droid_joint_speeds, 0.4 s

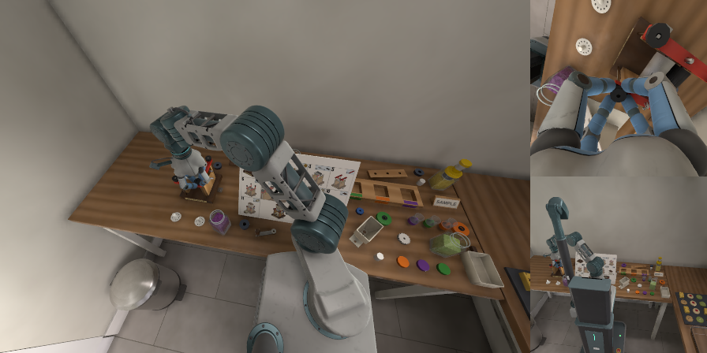R joints -27 -43 35 80 0 64 85, 365 502 157, 0 0 -100, 96 -26 0, 20, tips 0 -20 156, 19 0 157, 0 19 157, -19 0 156. Torso joints 585. Base. Head 10 55. Camera 11 176 767, 56 10 -82, 17 -98 0

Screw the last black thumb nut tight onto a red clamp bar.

[-0.19, 0.25, -0.08, 0.12, 0.00, -0.03, 1.90, 0.97, 0.000, 0.000, 0.000, 0.000, 0.000, 0.000, 0.000, 0.000, 0.000, 0.000, 0.000, 0.000, 0.000, 0.000, 0.000, 0.000, 0.00, 0.00]
